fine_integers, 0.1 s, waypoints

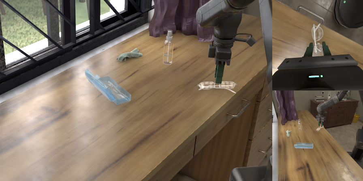R 53 -574 50, 0 0 -100, 26 97 0, 31. Camera 588 720 768, -17 -85 -50, -99 17 4
5325,-57380,5004,-4062,-31141,-23,3119

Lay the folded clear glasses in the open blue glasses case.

5339,-57378,2781,-3822,-31203,-76,3119
